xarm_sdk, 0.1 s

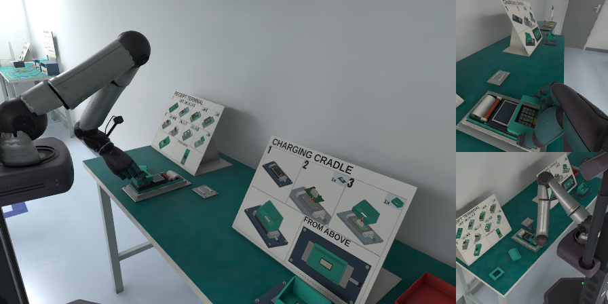R 370 95 70, 54 5 -84, 11 -99 1, 51, tips 15 3 125, 15 92 126, 6 45 63, -10 42 56, -22 42 51. Base. Camera 93 -976 583, 48 80 -37, 86 -51 0
arm.set_servo_cartesian([370.0, 94.7, 70.2, 179.4, -33.1, 6.9])
arm.set_gripper_position(450)
arm.move_thumb(15.2, 2.5, 124.7)
arm.move_index(14.8, 91.5, 125.7)
arm.move_middle(6.4, 45.2, 62.6)
arm.move_ring(-10.0, 42.0, 56.2)
arm.move_little(-21.9, 41.9, 50.6)
base.move(0.0, 0.0, 0.0)

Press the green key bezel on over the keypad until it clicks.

arm.set_servo_cartesian([369.7, 95.1, 69.3, 179.5, -32.9, 6.8])
arm.set_gripper_position(315)
arm.move_thumb(15.3, 24.2, 124.5)
arm.move_index(16.1, 69.1, 125.7)
arm.move_middle(6.5, 44.3, 63.0)
arm.move_ring(-10.5, 41.5, 56.9)
arm.move_little(-21.6, 41.9, 50.5)
base.move(-0.1, -0.1, 0.0)
